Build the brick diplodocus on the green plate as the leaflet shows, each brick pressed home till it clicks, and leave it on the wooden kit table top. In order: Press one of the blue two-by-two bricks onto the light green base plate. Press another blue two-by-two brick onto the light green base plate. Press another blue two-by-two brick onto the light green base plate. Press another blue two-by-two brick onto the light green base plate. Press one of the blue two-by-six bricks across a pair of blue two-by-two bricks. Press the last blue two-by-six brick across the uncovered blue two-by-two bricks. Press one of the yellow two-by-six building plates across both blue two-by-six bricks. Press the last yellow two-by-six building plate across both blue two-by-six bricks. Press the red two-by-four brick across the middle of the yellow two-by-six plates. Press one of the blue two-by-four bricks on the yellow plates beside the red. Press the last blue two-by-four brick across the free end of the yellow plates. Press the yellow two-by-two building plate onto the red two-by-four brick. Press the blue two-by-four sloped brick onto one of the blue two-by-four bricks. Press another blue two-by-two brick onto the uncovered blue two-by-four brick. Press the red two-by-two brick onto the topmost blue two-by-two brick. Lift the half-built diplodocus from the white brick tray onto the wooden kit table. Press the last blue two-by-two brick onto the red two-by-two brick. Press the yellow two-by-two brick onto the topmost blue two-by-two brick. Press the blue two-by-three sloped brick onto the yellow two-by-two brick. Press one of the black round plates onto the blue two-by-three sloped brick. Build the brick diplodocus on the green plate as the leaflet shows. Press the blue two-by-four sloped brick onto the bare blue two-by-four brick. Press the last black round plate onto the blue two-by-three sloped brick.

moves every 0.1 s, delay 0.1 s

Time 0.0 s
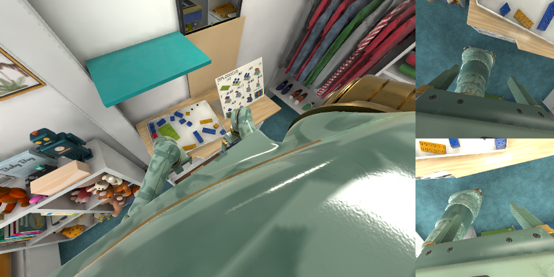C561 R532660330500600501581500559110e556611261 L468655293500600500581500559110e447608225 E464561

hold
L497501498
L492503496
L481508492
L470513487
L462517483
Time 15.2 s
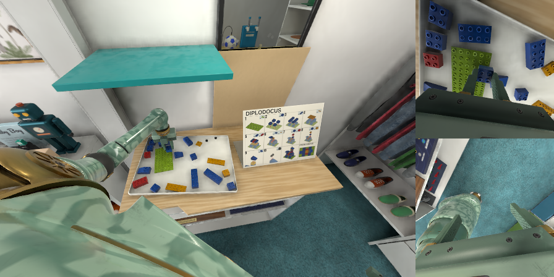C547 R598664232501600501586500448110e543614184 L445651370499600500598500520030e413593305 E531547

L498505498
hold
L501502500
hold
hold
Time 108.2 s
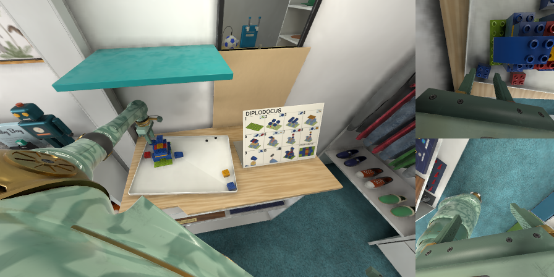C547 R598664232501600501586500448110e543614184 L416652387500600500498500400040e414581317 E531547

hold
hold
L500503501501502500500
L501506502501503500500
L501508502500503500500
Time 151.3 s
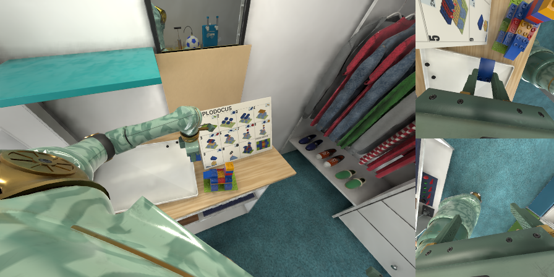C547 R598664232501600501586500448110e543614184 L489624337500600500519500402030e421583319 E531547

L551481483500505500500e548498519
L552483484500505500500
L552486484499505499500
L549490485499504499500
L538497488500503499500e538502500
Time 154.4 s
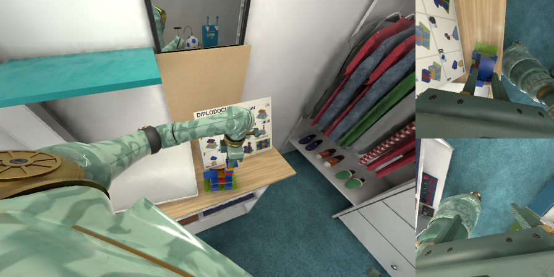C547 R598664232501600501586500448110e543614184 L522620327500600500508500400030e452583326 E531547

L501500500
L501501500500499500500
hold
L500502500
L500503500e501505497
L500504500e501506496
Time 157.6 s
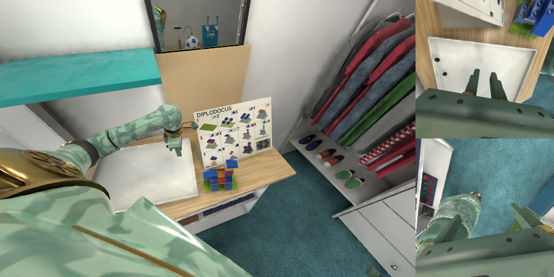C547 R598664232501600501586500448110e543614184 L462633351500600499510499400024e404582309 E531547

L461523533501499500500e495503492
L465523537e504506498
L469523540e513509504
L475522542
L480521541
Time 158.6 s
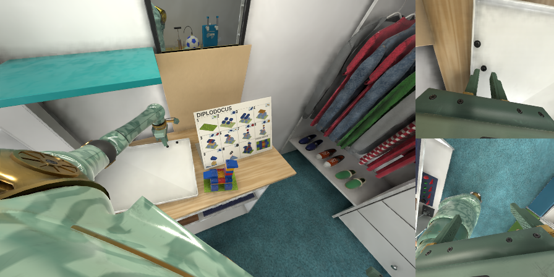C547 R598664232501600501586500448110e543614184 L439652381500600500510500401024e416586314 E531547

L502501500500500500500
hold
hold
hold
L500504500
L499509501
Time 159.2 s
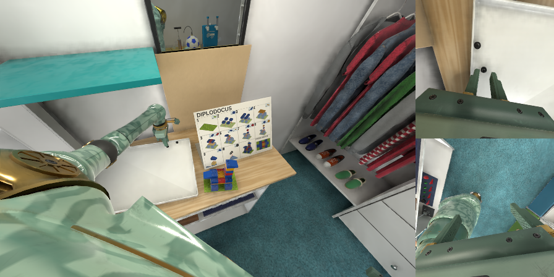C547 R598664232501600501586500448110e543614184 L440652381500600500510500401024e417587314 E531547

L499513501
L500514501
L501511500
L500507500
L500504500
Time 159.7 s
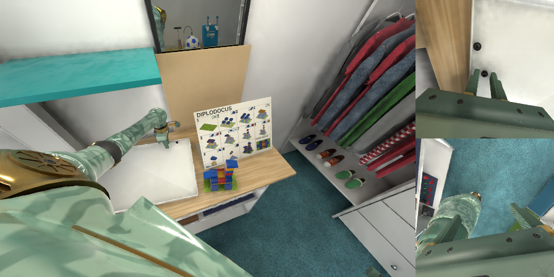C547 R598664232501600501586500448110e543614184 L440658382500600500510500401024e419588314 E531547

hold
hold
L500499499500500500476
hold
hold
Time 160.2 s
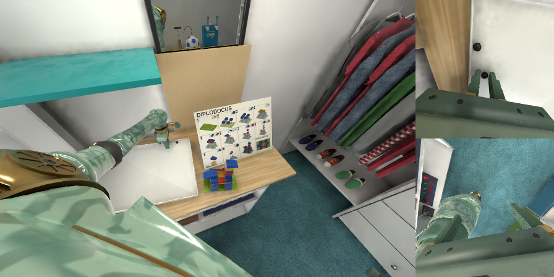C547 R598664232501600501586500448110e543614184 L440659382500600500510500401015e420588314 E531547

hold
L500499499
L503493492500503500500
L508486482500507500500
L514480470500512500500
L520477462500516500500
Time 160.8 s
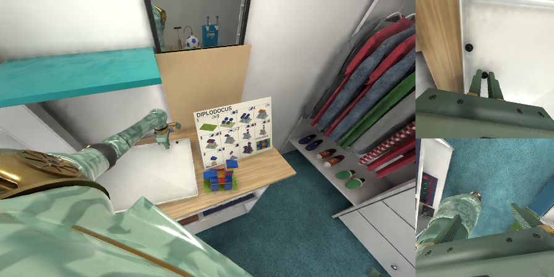C547 R598664232501600501586500448110e543614184 L443654375500600501501501400014e413588310 E531547

L526475460500518500500
L530476460499519500500
L534477462499519500500
L537477465499519500500e501500501
L539477468499519500500e508502506
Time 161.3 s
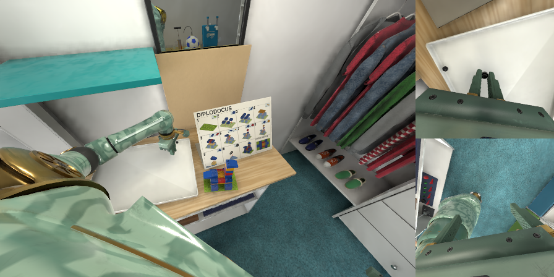C547 R598664232501600501586500448110e543614184 L459642355500600501468501405014e406586306 E531547

L542477471499519500500e514502510
L544476474499518500500e519502514
L545476476499518500500e525502517
L545477477500519500500e529502518
L546477478500519500500e533500519
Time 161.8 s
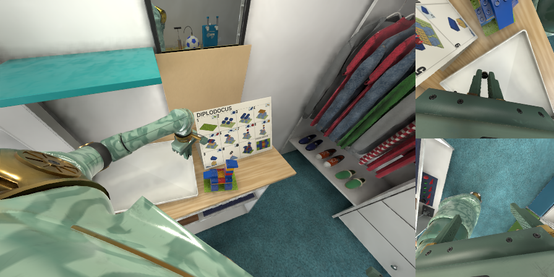C547 R598664232501600501586500448110e543614184 L481630342499600500439500421014e416587313 E531547

L547477479500519500500e536498520
L547477481500519500500e540496521
L547477481499519499500e542494519
L547478480499518499500e542488520
L546480480500518500500e542484518
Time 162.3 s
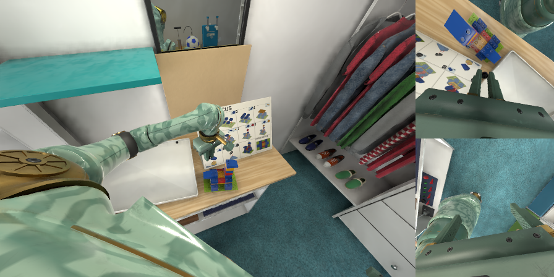C547 R598664232501600501586500448110e543614184 L506619331500600500416500446014e437584324 E531547

L542484481500517500500e541487513
L533491484500514499500e532492507
L522500488500509499500e520495503
L511504494500504499500
L504504498
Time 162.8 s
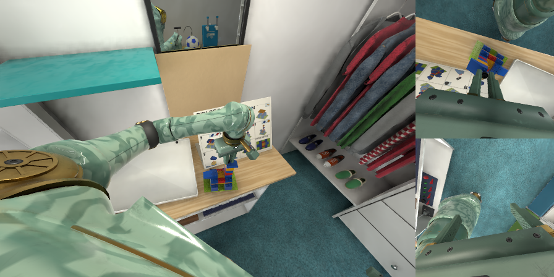C547 R598664232501600501586500448110e542614184 L520615325500600501407500464014e451579328 E531547

L500504499
L499502500500500500500
hold
hold
L500500500
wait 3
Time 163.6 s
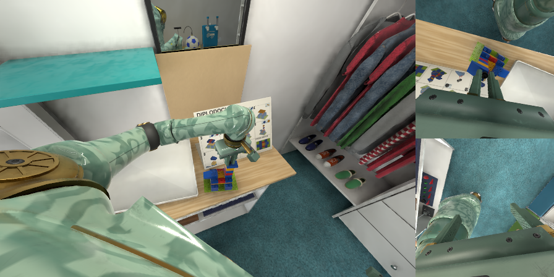C547 R598664232501600501586500448110e542614184 L521617325500600500406500465014e451580327 E531547

L500501500
L500502501
L499502501
L499502500
L500503499
L500504499
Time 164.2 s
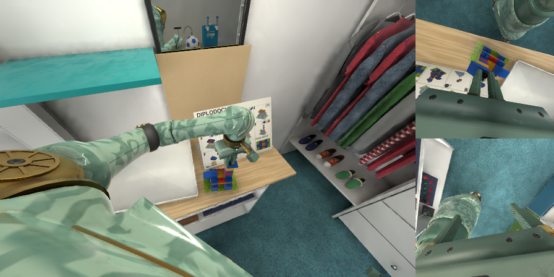C547 R598664232501600501586500448110e543614184 L521618325500600500406500465014e451581327 E531547

L500505500
L500505500
hold
hold
L500501500
L500499500500500500510
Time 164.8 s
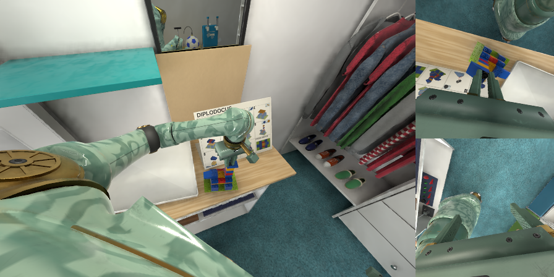C547 R598664232501600501586500448110e543614184 L521619325500600500406500465014e451582326 E531547

L500498500500500500509
hold
hold
L499498500
L496488502500499500500
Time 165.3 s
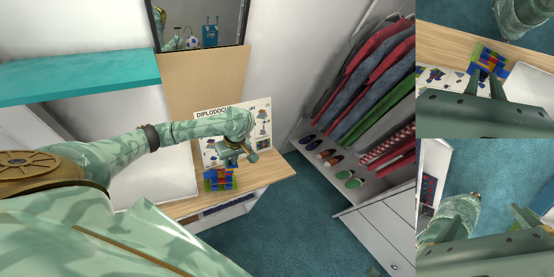C547 R598664232501600501586500448110e543614184 L521619325500600500406500465023e451581327 E531547

L491478504500497500500
L478478511500491500500
L464486517500485500500e464486506
L455499521499482500500e455496498
L452511521499481500507e452502491
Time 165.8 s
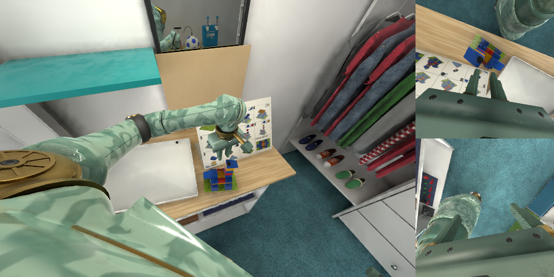C547 R597664232500600501586500448110e542614184 L512611329500600501411501454023e442574331 E531547

L451518521500480500500e452504486
L452521521500480501500e453504482
L452523521500481501500
L453524522500481500500
L455524524500481500500
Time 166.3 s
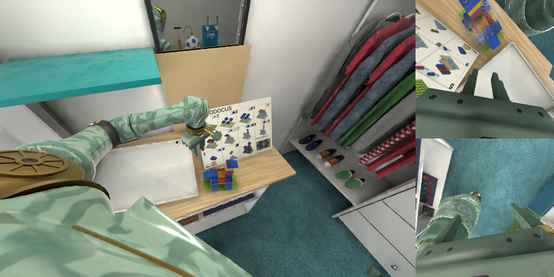C547 R598664232501600501586500448110e543614184 L485621341500600500435500424030e414575321 E531547

L456524526500481500500
L458524530500481500500
L461523533500481500500
L466523537501481500500
L470523540501481501500
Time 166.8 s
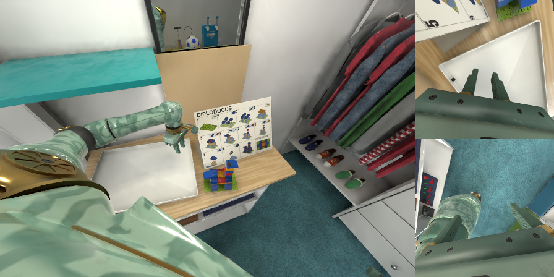C547 R598664232501600501586500448110e543614184 L465632355500600499462499407030e405573316 E531547

L475524543500481501500
L481524546500481500500
L487524548501482500500
L492523546501483500500
L497518536501486500500
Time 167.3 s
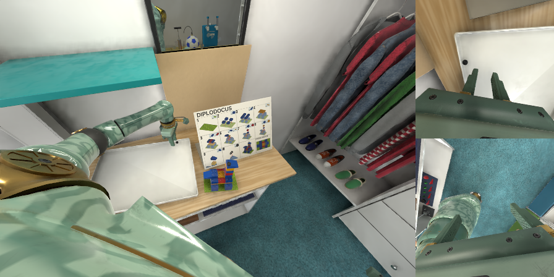C547 R598664232501600501586500448110e543614184 L452645378500600499495499400030e413578318 E531547

L501514525501491500500
L502508513501495500500
L502504504
L502502501
hold
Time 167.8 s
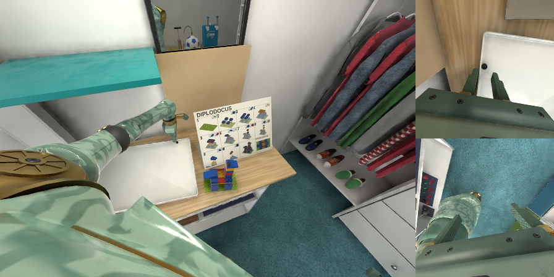C547 R598664232501600501586500448110e543614184 L451652389500600500511500401030e426580323 E531547

hold
hold
hold
hold
L499502500
L498504501500501500500
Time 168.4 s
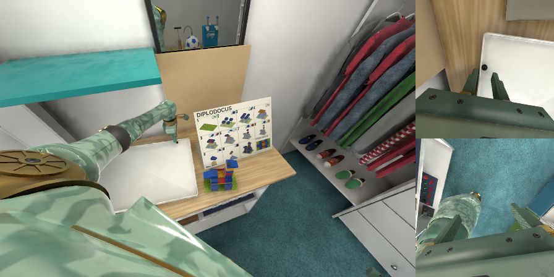C547 R598664232501600501586500448110e543614184 L451652389500600500511500401030e426580323 E531547

L499507501
L500510500
L501512499
L500511499
L500508500
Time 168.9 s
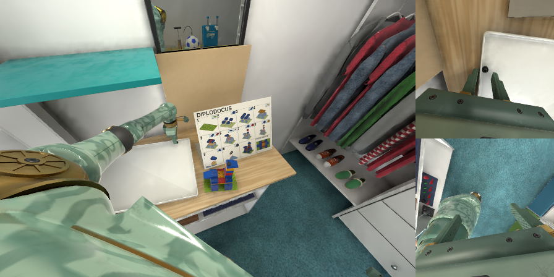C547 R598664232501600501586500448110e543614184 L451657389500600500510500400030e429581324 E531547

L500506500
hold
hold
hold
L500500500500500500470
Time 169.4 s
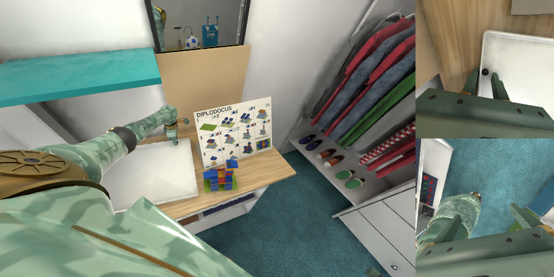C547 R598664232501600501586500448110e543614184 L451659389500600500510500400030e430582324 E531547

hold
hold
hold
hold
hold
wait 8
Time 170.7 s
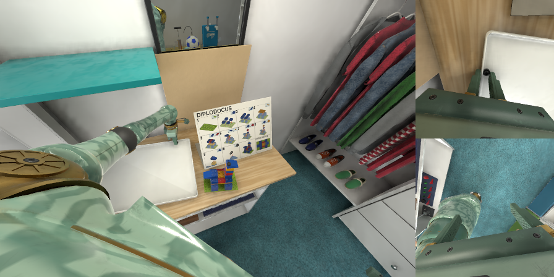C547 R598664232501600501586500448110e543614184 L451659389500600500510500401019e431582324 E531547

hold
hold
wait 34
L499493500
L499480500
L499469493501503500500
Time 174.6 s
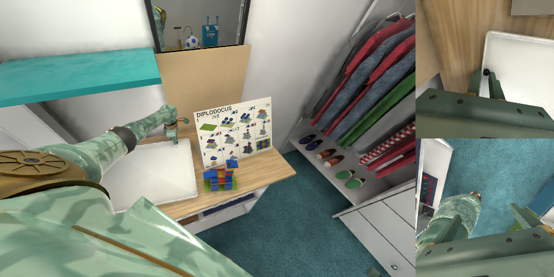C547 R598664231501600501586500448110e543614184 L450656389500600500510500401019e428581323 E531547

L499465477500509500500
L499467462499515500500
L501473452499518500500
L507479447499520500500
L513481446499521500500
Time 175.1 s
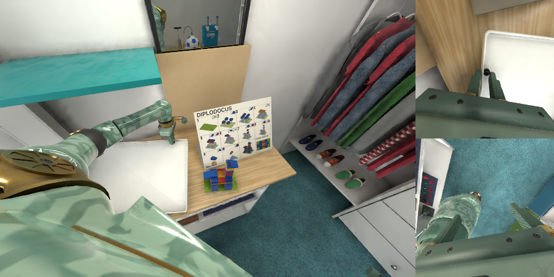C547 R598664232501600501586500448110e543614184 L452642371500600502487501401020e406576315 E531547

L521481449499522501500
L528481453499522501500
L536482459499522500500e505504502
L543481465499522500500
L548481472499521500500
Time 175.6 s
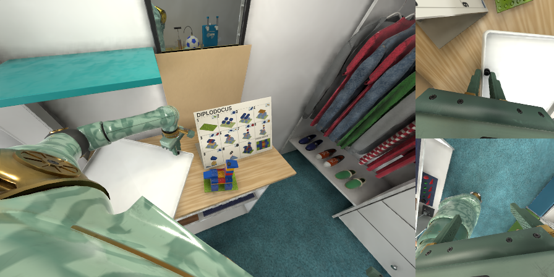C547 R598664232501600501586500448110e543614184 L465634350500600501455501411020e402573313 E531547

L551480477499521500500
L553480481499522500500
L555480484500522499500
L555480486500522499500e548508517
L555480487500521499500e550505515
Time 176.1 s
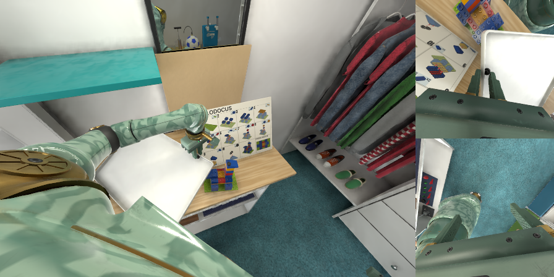C547 R598664232501600501586500448110e543614184 L491624339499600500426499432019e420579322 E531547

L553481486500521499500e551500514
L551481486501520500500e550495512
L544484486501518500500e544495508
L535489488500514499500e533498503
L520496493500510500500e521500500
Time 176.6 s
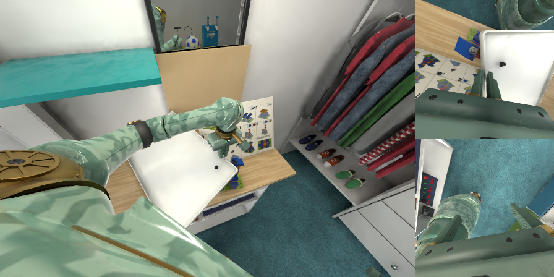C547 R597664232501600501586500448110e542614184 L518616332500600499408500461008e448579328 E531547

L507501499501506501500
L500503502
L498503503
hold
hold
